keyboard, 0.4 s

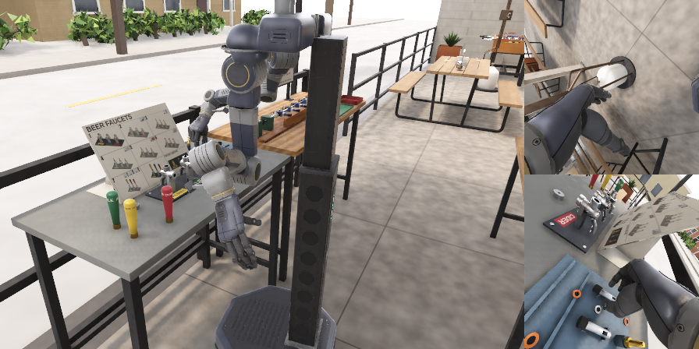R -279 637 1702, -4 100 -6, -51 -7 -86, 15, tips 15 25 124, 15 67 125, 7 43 74, -10 40 66, -21 39 60. L -11 544 778, 68 69 23, 21 -49 84, 96, tips 15 12 123, 21 -106 124, 4 -106 125, -13 -107 122, -28 -104 102. Base. Camera 682, 1 42 91, 100 -3 0

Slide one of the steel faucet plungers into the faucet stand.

R> a1 f15 s1 x1
